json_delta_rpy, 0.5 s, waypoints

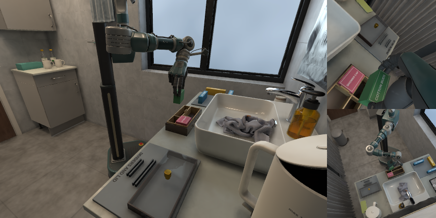R 255 -523 194, 1 1 -100, -62 -79 -1, 67, tips 15 6 124, 24 88 126, 7 88 125, -9 38 59, -21 39 53. Base. Camera -28 -1191 426, 26 87 -42, 96 -28 0

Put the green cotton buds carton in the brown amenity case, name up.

{"arm": {"position": {"x": -27.5, "y": -11.2, "z": -66.6}, "rotation": {"roll": 0.2, "pitch": 0.2, "yaw": -6.5}, "grip": 0.54, "thumb": {"thumb_x": 0.3, "thumb_y": 10.3, "thumb_z": -0.1}, "index": {"index_x": -0.2, "index_y": -4.2, "index_z": 0.0}, "middle": {"middle_x": -0.2, "middle_y": -5.5, "middle_z": 0.1}, "ring": {"ring_x": -0.1, "ring_y": -0.1, "ring_z": -0.2}, "little": {"little_x": 0.4, "little_y": 0.1, "little_z": 0.0}}, "base": {"forward": -0.2, "left": -0.6, "turn_left": 0.0}}
